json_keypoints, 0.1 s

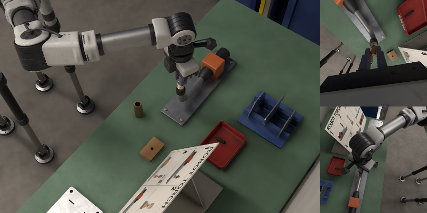R 795 47 182, 0 0 -100, 89 -47 0, 16. Camera 1166 -557 1265, -30 40 -87, 83 55 -3
{"arm": {"points": [795.2, 46.9, 302.1, 779.2, 55.6, 182.1, 810.9, 38.9, 182.0]}}

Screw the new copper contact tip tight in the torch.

{"arm": {"points": [795.2, 46.8, 301.6, 775.9, 57.1, 181.8, 813.4, 37.7, 181.5]}}
